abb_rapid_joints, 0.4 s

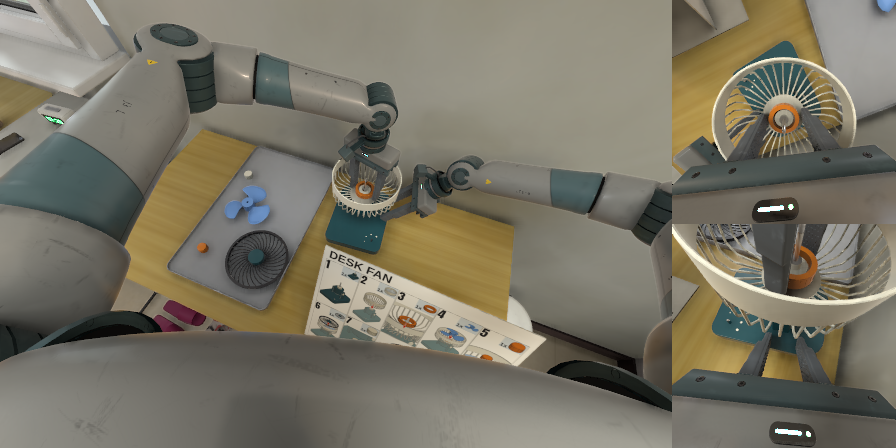R joints 65 43 -98 96 -88 37 140, 573 -106 825, 6 59 -80, 100 -10 0, 46. L joints 86 10 -106 91 86 -73 -130, 575 -30 918, 0 0 -100, 53 85 0, 64. Torso joints 802. Base. Head 6 60. Camera 118 4 1510, 49 5 -87, 10 -99 0
T_ROB_R: MoveAbsJ [64.9,42.7,-97.8,96.4,-88.1,37.0,139.5], vmax, fine, tool0;
T_ROB_R: g_MoveTo 45.9;
T_ROB_L: MoveAbsJ [85.8,10.2,-106.1,90.7,85.5,-73.3,-130.4], vmax, fine, tool0;
T_ROB_L: g_MoveTo 64.2;
Set_torso [802.1];
Set_base [0.0,0.0,0.0];
Set_head [5.8,60.3];

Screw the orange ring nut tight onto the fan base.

T_ROB_R: MoveAbsJ [64.2,41.9,-98.1,95.3,-88.6,36.5,139.4], vmax, fine, tool0;
T_ROB_R: g_MoveTo 46.4;
T_ROB_L: MoveAbsJ [85.0,10.5,-104.7,90.4,85.0,-74.5,-73.6], vmax, fine, tool0;
Set_torso [800.1];
